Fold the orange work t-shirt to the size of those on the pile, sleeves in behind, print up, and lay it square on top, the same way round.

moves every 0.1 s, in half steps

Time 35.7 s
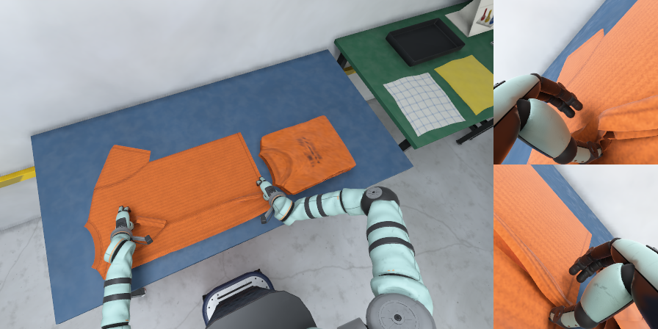C567 R527749330490597523461475589044t512511604i518567605m503567605e595661292 L404749300489596524539526412044t512489604i518433605m503432605e431696198

R491496520 L491496525508500503500
R490496521 L491494525508500503500
R491496522e480494508 L488494525508500503500
R491496520 L488494525507500504500
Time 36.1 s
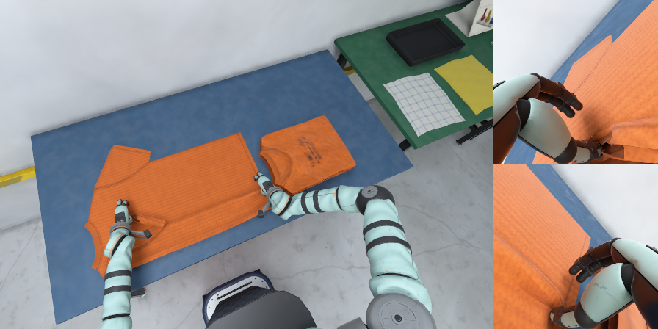C567 R525749335490597523461475589044t512511604i518567605m503567605e591661293 L401748306487595530539532414044t512489604i518433605m503432605e431693204

R491496520 L491494525507500504500
R491496520 L491494525508500503500
R491496520 L488494525508498503500
R491496520 L488494525506498503500
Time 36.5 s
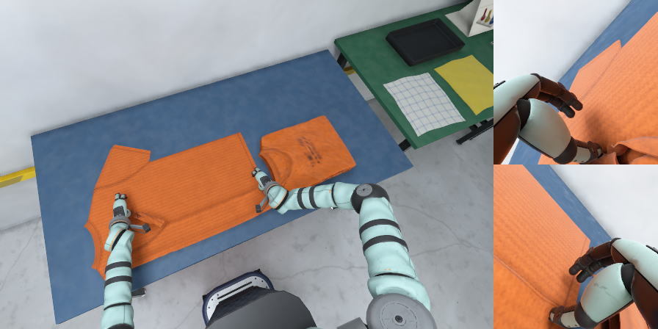C567 R523749339490597523461475589044t512511604i518567605m503567605e588661294 L398748312485592535538538416044t512489604i518433605m503432605e433691211

R492494518 L489494524506500503500
R492494518 L490494521507500504500
R491494520 L492492515506500503500
R490490518 L494488511504500502500
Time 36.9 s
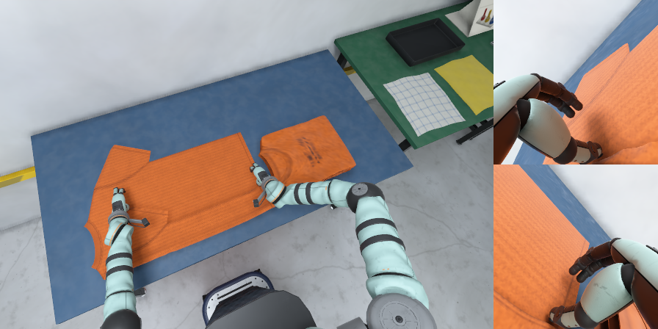C567 R521748344490597523461475589044t512511604i518567605m503567605e585661295 L396747318483590539537543417044t512489604i518433605m503432605e434686219

R492486518 L495482510
R492478518e484484509 L495476510
R491470520e486476511 L496470507
R491464520e490476510 L496464507
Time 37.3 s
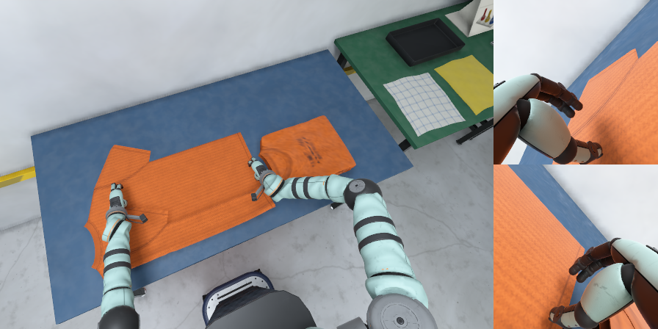C567 R519745349490597523461475589044t512511604i518567605m503567605e583657296 L395743320482590540537544418044t512489604i518433605m503432605e433684220

R492460518e493474510 L497462506
R491458517e493472510 L500460503
R492462515e494474508 L500462500
R497476508 L501476499
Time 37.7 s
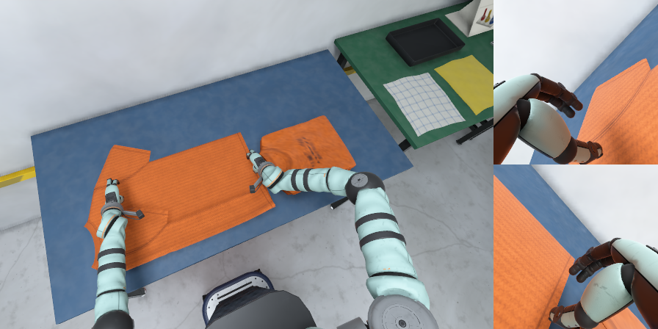C567 R517736353490597523461475589044t512511604i518567605m503567605e582651299 L394735322482590540537543418044t512489604i518433605m503432605e430685217

R499490501
L500494497
R501496499
hold
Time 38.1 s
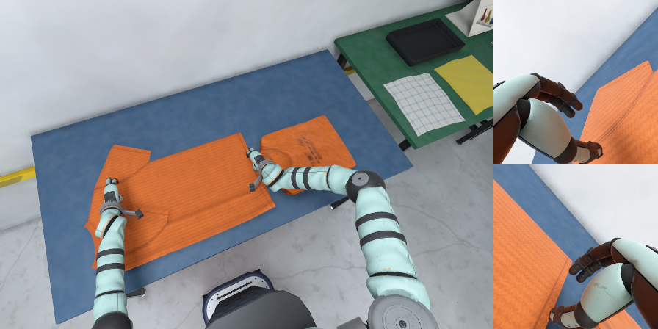C567 R517735354490597523461475589044t512511604i518567605m503567605e582650299 L394735322482590540537544418044t512489604i518433605m503432605e430685217

hold
R500496497
L501494499e494500503
Re500502503 Le492508500
Re503504506 Le493516498
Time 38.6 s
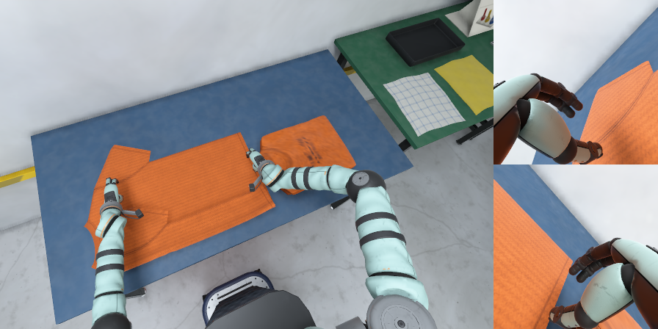C567 R516736354490597523461475589044t512511604i518567605m503567605e582651299 L394734322482590540537544418044t512489604i518433605m503432605e429686216

Re504504507 Le493520496
Re504504507 Le490524495
R500494497e507506507 Le489526494
Re508506509 L500494497e489530494
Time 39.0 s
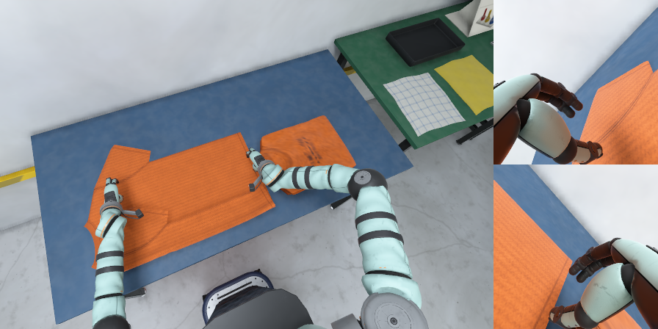C567 R516735354490597523461475589044t512511604i518567605m503567605e584652301 L394734322482590540537543418044t512489604i518433605m503432605e427691214

Re508506509 Le489534494
Re510508510 Le487536495
Re510508510 Le486538497
Re510510510 Le487540498
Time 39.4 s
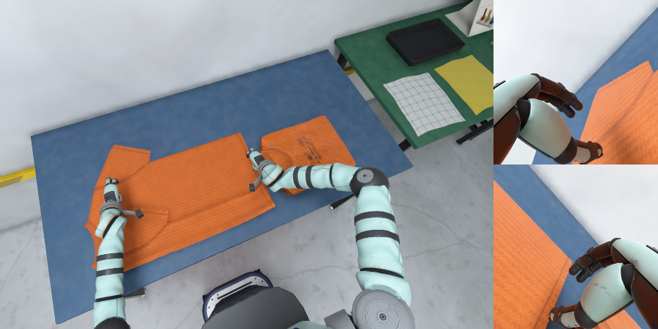C567 R516735354490597523461475589044t512511604i518567605m503567605e586653303 L394734322482590540537543418044t512489604i518433605m503432605e424700213

Re510510510 Le486540500
R501494499e510510510 Le484540501
Re511512509 Le486540502
Re510514507 Le487538504
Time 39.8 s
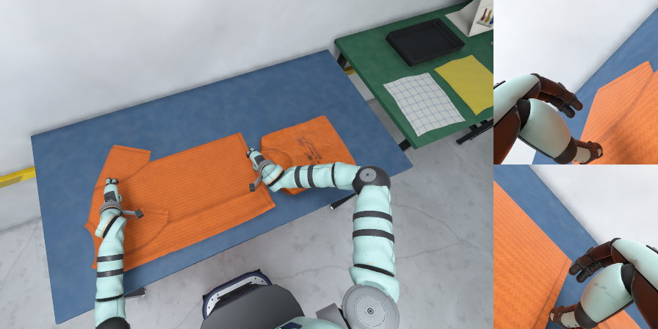C567 R517735354490597523461475589044t512511604i518567605m503567605e589656305 L394734322482590540537543418044t512489604i518433605m503432605e421709212

Re508514509 Le487536507
Re507514507 Le487538507
Re508514509 Le487538510
Re507516507 Le487538510
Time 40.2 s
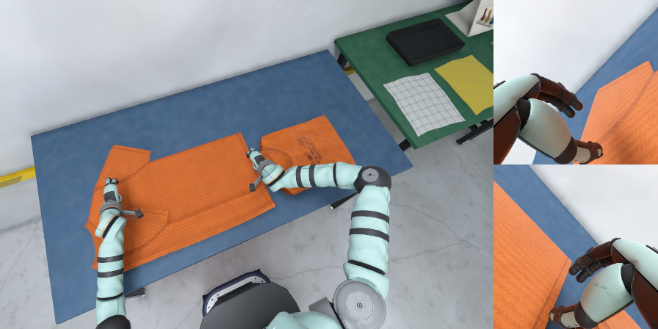C567 R517735354490597523461475589044t512511604i518567605m503567605e592659306 L394734322482590540537544418044t512489604i518433605m503432605e418718213

Re507516507 Le486538511
Re507518507 Le485538514
Re508520506 Le485538514
Re508520506 Le487538515
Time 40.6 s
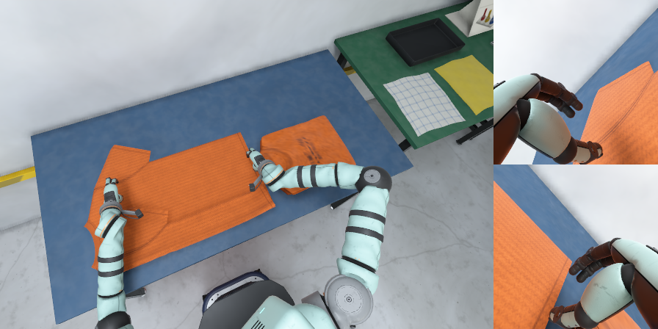C567 R517735354490597523461475589044t512511604i518567605m503567605e594662307 L394734322482590540537544418044t512489604i518433605m503432605e415727214

R500498500e507520507 Le485538517
R499498499e505522506 L500498497e485538519
Re507522504 Le487536518
Re506520503 Le490528518
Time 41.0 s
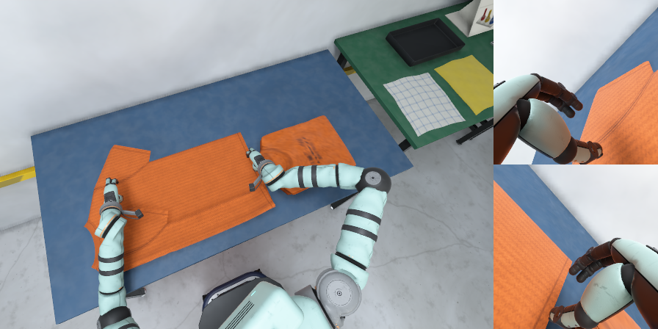C567 R516735354490597523461475589044t512511604i518567605m503567605e597667308 L394734322482590540537544418044t512489604i518433605m503432605e412736218

R500498497e503516503 Le492522515
Re501514504 Le493518513
R501500499 L501500499
Re498510504 Le495512510
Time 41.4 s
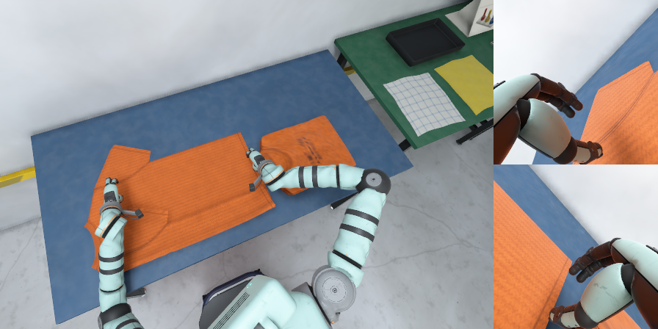C567 R516735354490597523461475588044t512511604i518567605m503567605e598669308 L394734322482590540537544418044t512489604i518433605m503432605e410740220

R500500497
L500502497
hold
hold
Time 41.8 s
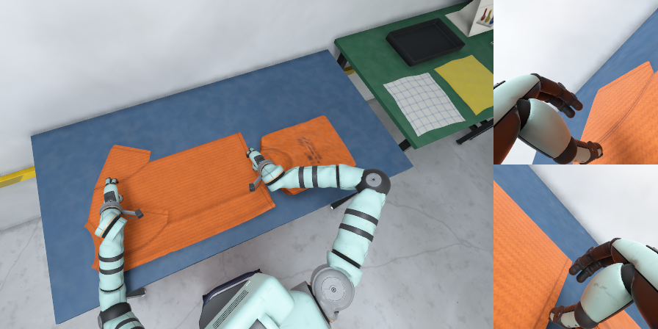C567 R516735354490597523461475589044t512511604i518567605m503567605e598670308 L394734322482590540537544418044t512489604i518433605m503432605e409741220

hold
hold
hold
Le468476492
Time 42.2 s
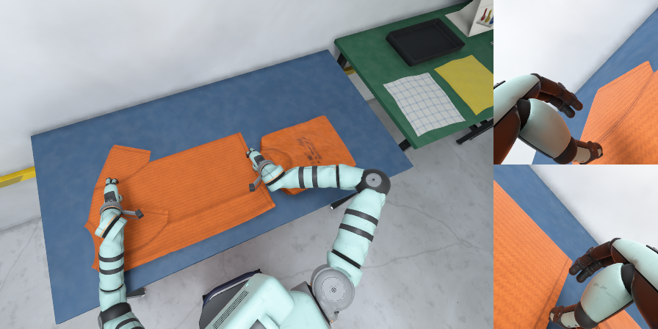C567 R516735354490597523461475589044t512511604i518567605m503567605e598670308 L394734322482590540537544418044t512489604i518433605m503432605e409741220

L501498499e437444480
Le431424477
Le437412480
Le445410486
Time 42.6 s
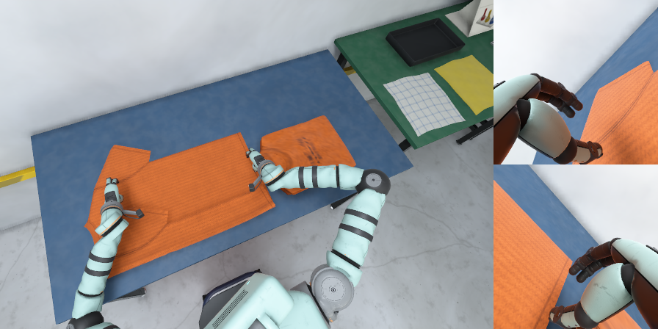C567 R516735354490597523461475589044t512511604i518567605m503567605e599670308 L394734322482590540537544418044t512489604i518433605m503432605e395726215

Le458410493
Le468410498
Le476414504
R501498499 Le484420507
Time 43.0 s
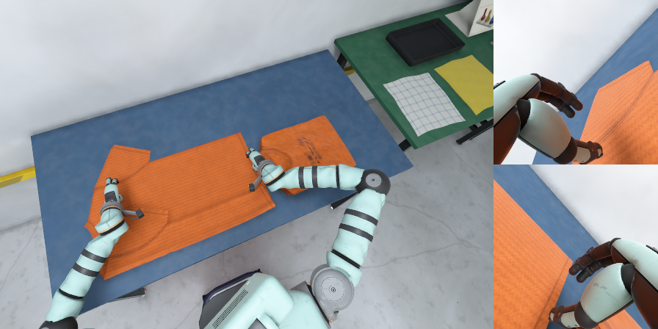C567 R516736354490597523461475589044t512511604i518567605m503567605e599670308 L394735322482590540537544418044t512489604i518433605m503432605e388706214

L500496497e491424511
Le497426514
L500498497e501444516
hold
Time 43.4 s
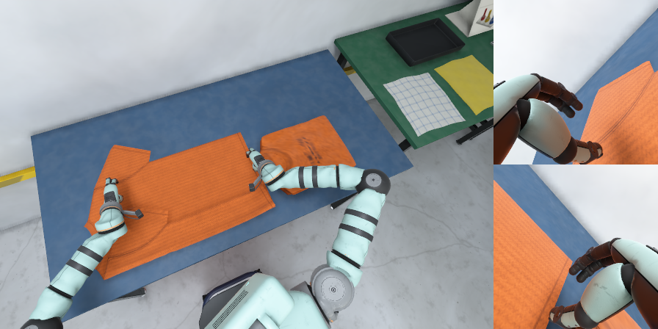C567 R516735354490597523461475589044t512511604i518567605m503567605e598670308 L394734322482590540537544418044t512489604i518433605m503432605e386691215

hold
hold
hold
R500498497 L500496494
R499498493 L499498490 B502500498
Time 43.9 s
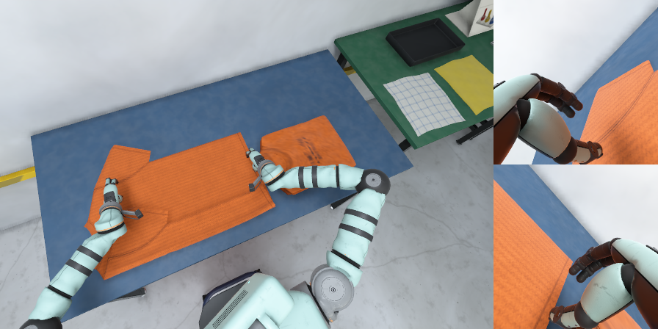C567 R516735354490597523461475589044t512511604i518567605m503567605e598670308 L394734321482590540537544418044t512489604i518433605m503432605e386690215

R495496489500498500500 L496498482500498500500 B504499496
R489498486 L494498476500496500500 B506499494
R486500483500496500500 L491498470500496500500 B508498492
R482498478 L488498461500496500500 B510497490
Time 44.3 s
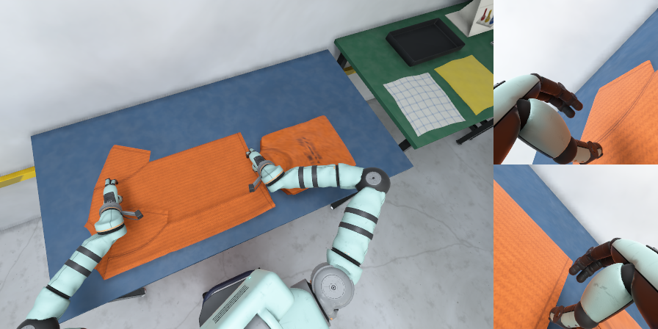C567 R516735353490597523461475589044t512511604i518567605m503567605e599670310 L394734321482590540537544418044t512489604i518433605m503432605e385689216

R481498474500496500500 L487498454499496501500 B512497489
R481498471500494500500 L486498450500496500500 B513497488
R477498470500494500500 L483498447499494499500 B514497487
R477496467500494500500 L483496444499494499500 B514497486
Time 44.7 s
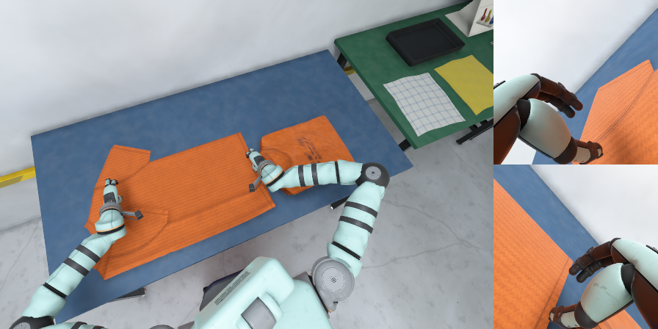C567 R516736353490597523461475589044t512511604i518567605m503567605e599671315 L394734321482590540537544418044t512489604i518433605m503432605e383687217

R477496467500494500500 L483498444500494500500 B515497486
R477496467499494501500 L485498443500494500500 B515497486
R478498471500494500500 L483498447 B514497487
R480498473500496500500 L484496451499496501500 B513497488
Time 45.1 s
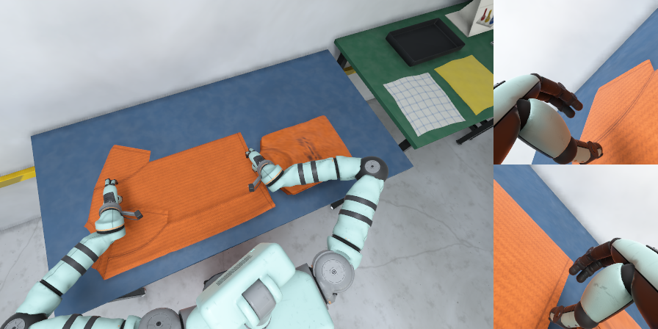C567 R516735353490597523460475588044t512511604i518567605m503567605e600671319 L394735321483590540537544418044t512489604i518433605m503432605e382682218

R482498473500496500500 L487496454499494501500 B512497488
R485498476500496500500e487496507 L490496460 B510497490
R486496480500496503500e486496505 L491496467500496500500 B508498492
R491496484 L494496473 B507499494
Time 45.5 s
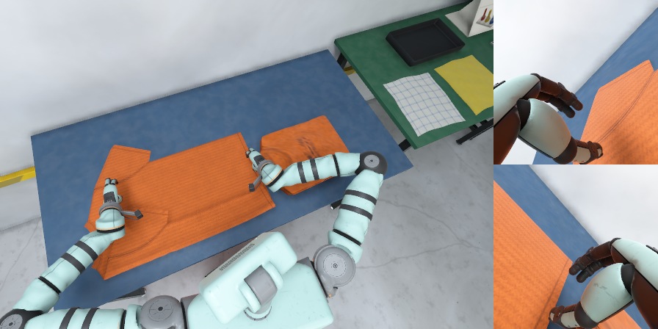C567 R516735354490597523461475588044t512511604i518567605m503567605e600670323 L394734321482590540537544418044t512489604i518433605m503432605e382678220

R495498489500498500500 L496498482 B505499496
hold
R500498497
R502496496
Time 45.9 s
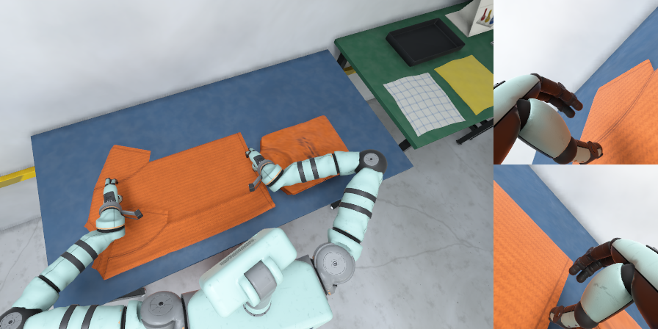C567 R516736354490597523461475588044t512511604i518567605m503567605e600671324 L394734322482590540537544418044t512489604i518433605m503432605e382677221

hold
hold
R497500511499500499500i500501500 L497500511496500498500i500499500
R492502521496500498500m500501500 L491502525493502498500t500501500i500498500m500499500
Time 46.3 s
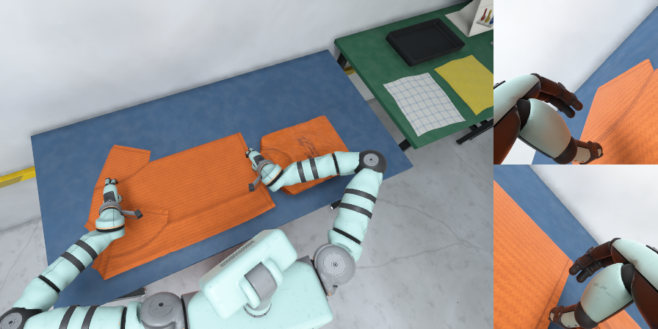C567 R516736354490597523460475588044t512511604i518567605m503567605e599671324 L393735322483591539537542417044t512489604i518433605m503432605e382677222

R491504528494500500500 L488504534492502497500
R489504532496500498500t500499500 L486504538490502495500t500502500i500498500m500498500
R489506535494500497500 L483504541489502497500
R486506538493500496500i500501500 L482506545487504495500m500498500
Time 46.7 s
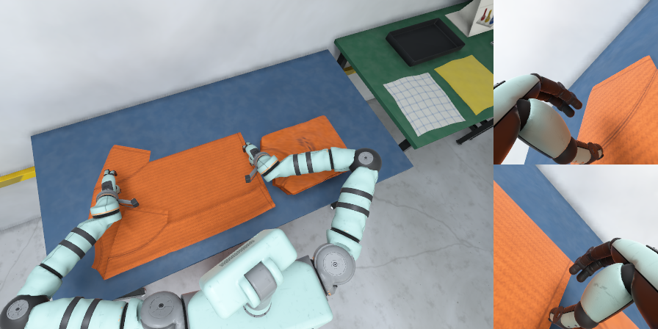C567 R513737362492598518460480590045t512510604i518568605m503568605e596671326 L390737331486594532536534414047t512491604i518431605m503431605e382681229

R486506541492500497500 L482506548487504495500i500499500
R486506543493500498500 L482506550487502495500t500502500i500498500
R485506545494500497500e464502512 L482506553486502494500m500499500
R483508543493500496500m500501500 L482506553486504494500m500499500
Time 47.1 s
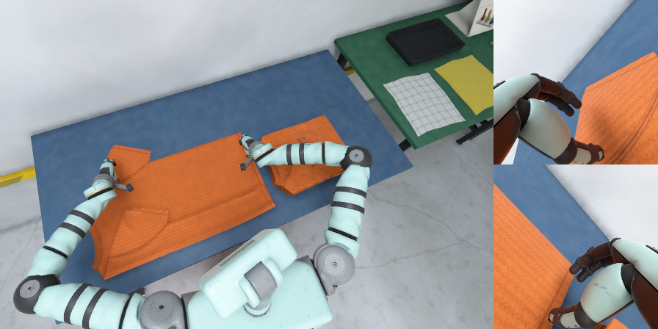C567 R509740371495599512460487591046t512510604i518569605m503568605e589672328 L385739342491597521536523409050t512492604i518429605m503429605e383684240

R483508543492500497500 L480506552487504495500
R485506545493500498500t500499500i500501500 L479508550486502497500t500501500i500499500m500498500
R487506542494500497500 L480508549486502497500
R488506539494500497500 L482504548489502497500t500502500i500498500e531510570
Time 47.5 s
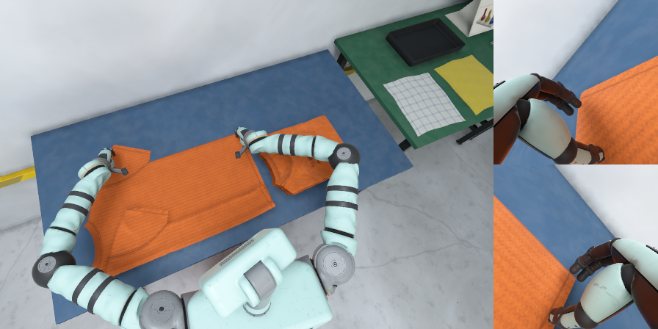C567 R505742381498600505459494591047t512510604i518569605m503569605e582674330 L381742354496599510534511406052t512493605i518428605m503428605e387687254

R488506536494500497500 L483504543489502497500e533512567
R489504532496500498500m500501500 L486504538489502497500m500499500
R491504528496500498500 L489506532492502497500
R492502524 L489500527494502500500
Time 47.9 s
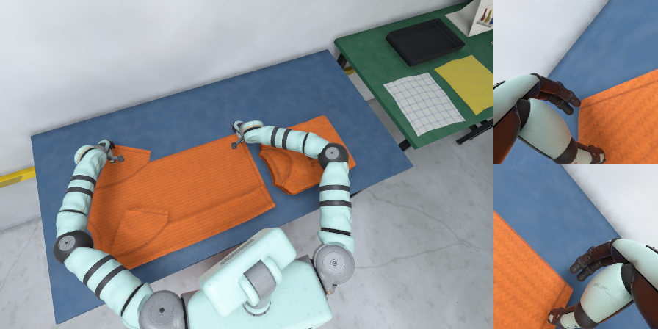C567 R502744389500600500459500591048t512509604i518569605m503570605e575677332 L377744363500600502532502405055t512494605i518427605m503427605e394690267

R497500511500500500500 L495500513496500501500
R500496500500500500500
hold
R503496497
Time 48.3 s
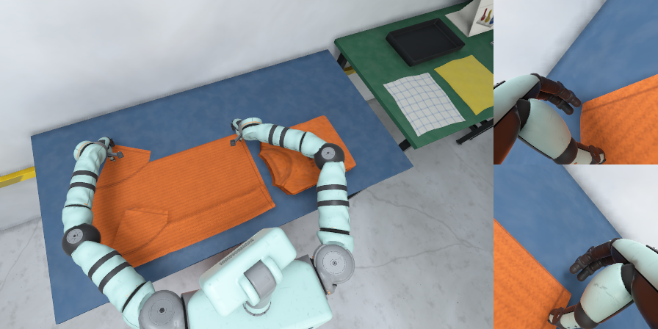C567 R502744391500600500459500591048t512509604i518569605m503570605e573678332 L376744365500600500532500405055t512494605i518427605m503427605e396691270

hold
hold
R503498497
R506498497 L504496499
hold
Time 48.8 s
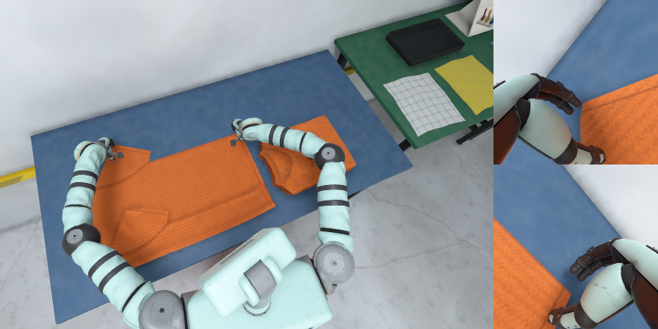C567 R502744391500600500459500591048t512509604i518569605m503570605e573678332 L376745365500600500532500405055t512494605i518427605m503427605e396691270

hold
hold
R501502499 L503502497
R502510496 L503508497
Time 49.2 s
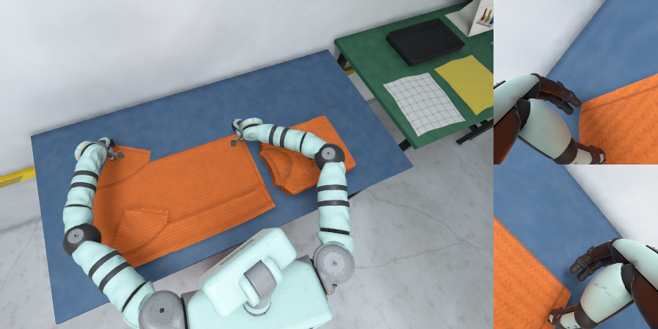C567 R502745391500600500459500591048t512509604i518569605m503570605e573678332 L376745365500600500532500405055t512494605i518427605m503427605e397692270

R503514494 L503512497
R504516496e490508501 L503516497
R504516496 L503516497501500499500
R503516494 L504516499
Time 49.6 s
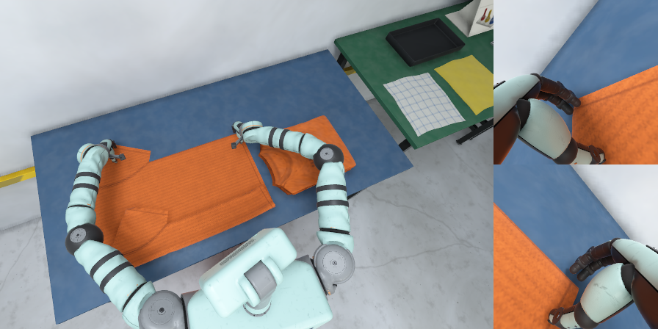C567 R503750391500600500459500591048t512509604i518569605m503570605e573679332 L376750365500600500532500405055t512494605i518427605m503427605e397694271

R503516494 L504514499
R503512497 L503510497
hold
hold
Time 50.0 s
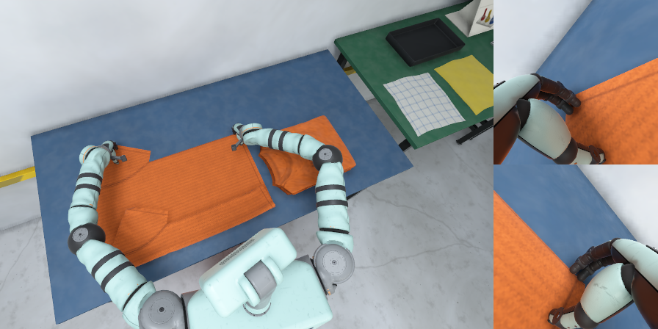C567 R503752390500600500459500591048t512509604i518569605m503570605e573681332 L376752365500600500532500405055t512494605i518427605m503427605e398695271

hold
L503496497
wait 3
R502498496 L503496497
R502500496 L503498497
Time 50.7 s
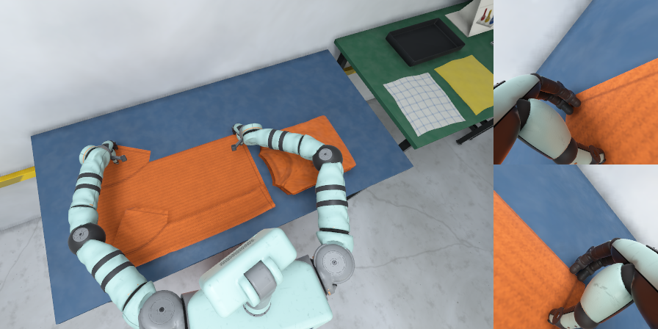C567 R503752390500600500459500591048t512509604i518569605m503570605e573681332 L376752365500600500532500405055t512494605i518427605m503427605e398695271

R503504497 L503502497
R501506499 L503502497
R501508499 L503504497t500501500
Rt501499500
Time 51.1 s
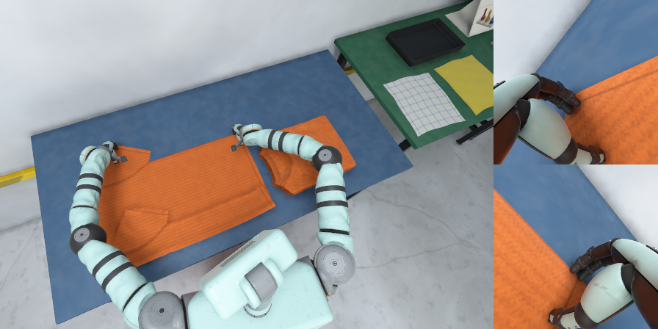C567 R503753390500600500459500591048t512510604i518569605m503570605e572682332 L377753365500600501532500405055t512494604i518427605m503426605e398696272

Lt501501500
R501506499 Li499499500
Lt501502500
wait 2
R501504499t502498501 Lm501499501
Rm501499501
hold
Rt501502500i500498500m500499500 L503502497t501497500i500502500m500501500
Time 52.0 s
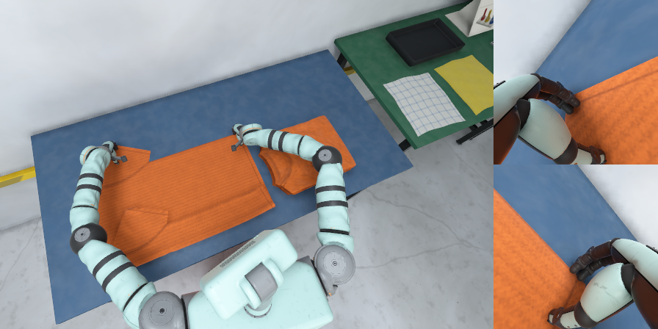C567 R503753390500600500459500591048t512509605i518569605m504570605e572682332 L376753365500600500532500405056t512495604i517426605m504426605e398696272

R504506496t501508499i500495500m500498499 L503502494t501491500i500506500m500503500
Rt501516498i499490499m500495499 L504502493t501482499i500512500m500506500
R503504494t502526495i499484498m500491499 L504502493t502472495i500518498m500510499
R503504494t502527493i499483497m500490499 L503504494t502472493i500519497m500512498
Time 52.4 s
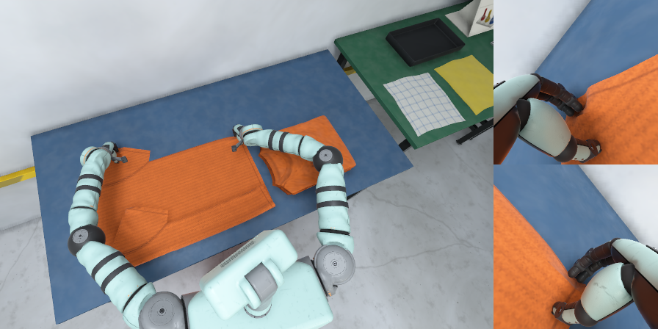C567 R503753389500600500459500591029t513521603i517560604m504565604e573682332 L377753364500600500532500405034t513481604i517437605m504432605e397696271

Rt502517495m500491499 L502502493t501481495m500512498
R504502496t500505499i500494499m500494500 L503502492t500493498i500506498m500506499
R504502493t499496503i500499501 L503500492t499507503i500497501m500500501
R504502493t499495503i501500501m500499501 L503500492t499516505i500491503m500497502
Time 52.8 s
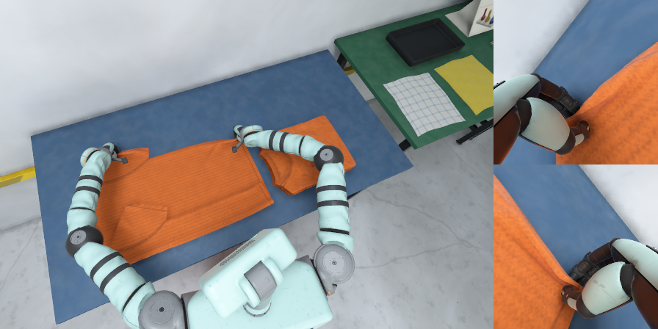C567 R503753389500600500459500591006t514535600i517551603m504556603e574681332 L377753364500600501532500405008t514465600i517448603m504442603e396696269

R504504493t499491503i501504501m500502501 L503502492t499518505i500490503m500496503
R504506493t499490502i501505501m500502501 L503504492t499512503i501493502m500499502
R503506494t499489502i500506501m500502501 Lt499508501
R503508494t499491503i500503502m500499502 L503508494t500500501i500499500
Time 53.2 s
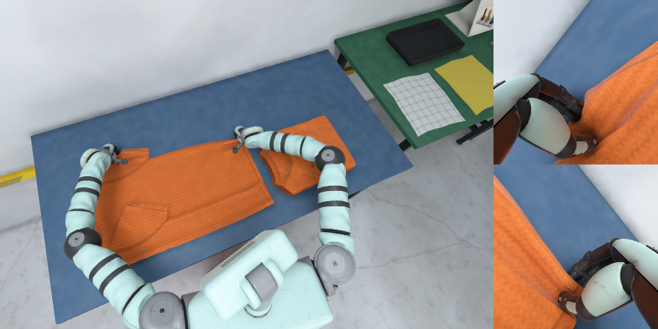C567 R504753388500600501459499591015t513528603i518554604m504557604e574681332 L378753363500600501532501405027t513479604i518440605m504439605e396695269

R503508494t500498502i500501501m500501501 L502508493t500494500i500503500m500501500
R503508494t501506499i500496499m500499500 L503506492t501486497i500508498m500504499
R503508494t501515495i500490497m500495498 L502506493t502478493i500514496m500507498
R504506496t503521491i499485495m500492497 L502506496t503474489i499518494m500509497
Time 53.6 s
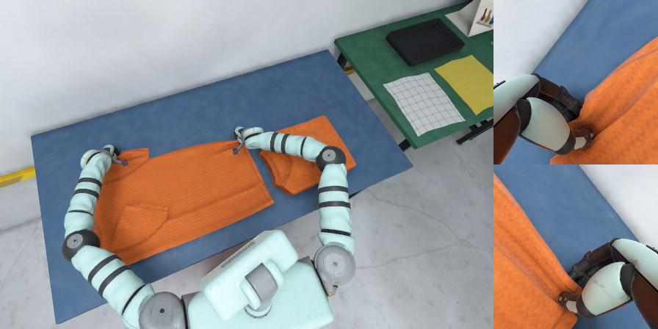C567 R504753387500600500459500591009t513532602i518552604m504555604e575681332 L378753362500600501532501405010t513468602i518447604m504443604e395695268

R504504496t502519491i499487495m500493498 L503504494m500507498
Rt502516492i499488495m500494498 L503500492t502485493i499511496m500505499
R504502493t502517492 L503500492i500512496
R504504493i500487495 L503502492t502484493i500513496m500504500
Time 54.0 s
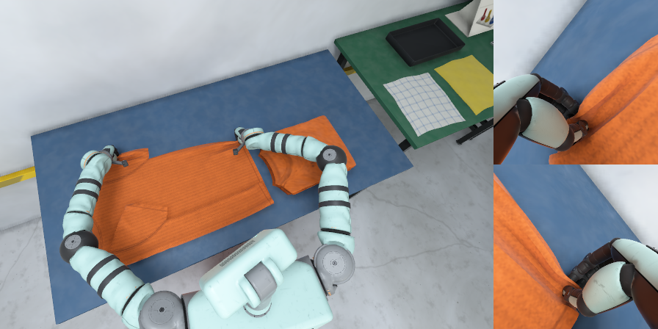C567 R504753386500600500459500591001t513537601i516549603m503552603e576681332 L378753361500600501532501405000t513462601i517449603m504449602e394695266

R504504493t503518492m500494499 L503502492t502484492i500514495m500504499
R504504493t503518491i501486494 L503502492t502483492i499515495m500505499
Ri501485494m500493498 L504504493t502483491i499516494
R504506496t502518490i500484494 L503504494m500505499
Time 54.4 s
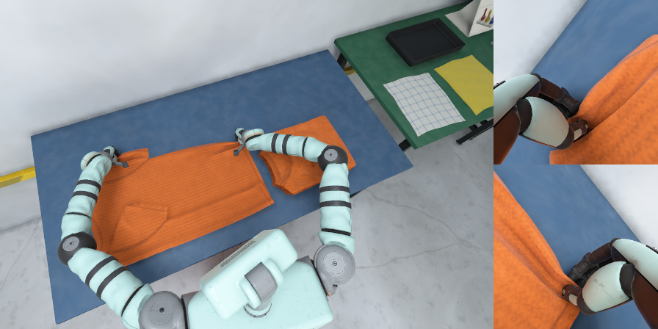C567 R505753386500600501459499591001t514537601i518550604m503551604e576680332 L379753360500600501532501405000t513461601i518449604m503451603e393694265

Rt502519490m501493497 Lt503482490i499517493m500505498
hold
L501502499m500505498
Rm500492497 Lt502481490
R503504497
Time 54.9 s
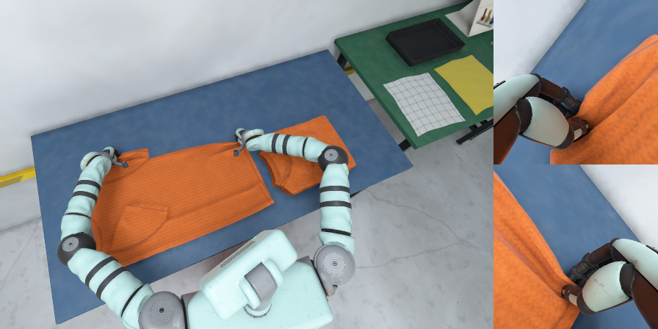C567 R505753385500600501459499591000t514537602i518549604m504551604e576680332 L378753360500600501532501405000t514461601i519450604m503452603e393694265

Ri499484493
Rt502520490
Li497517493m501505498
hold
hold
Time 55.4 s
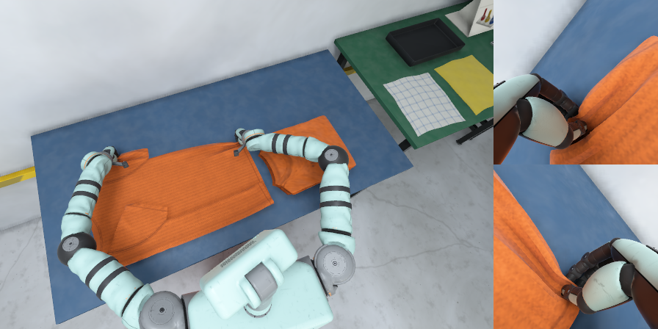C567 R505753385500600501459499591000t514537602i519549604m503551604e576680332 L379753360500600501532501405000t511461601i514450604m503453603e393694265

Li502518493
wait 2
Lt503480489
L503504497
L503502497
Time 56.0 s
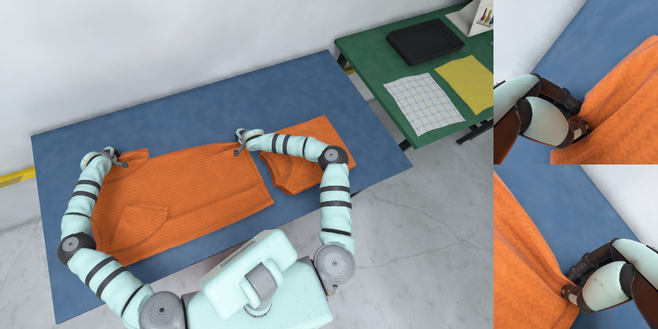C567 R505753385500600501459499591000t514537602i519549604m503551604e576680332 L379753360500600501532501405000t513461602i519451605m504452603e393694265

R500502500 L501498499
R501500501500500500500 L500490500
R501496501 L500484500
R503492500501500501500 L501478499501500501500
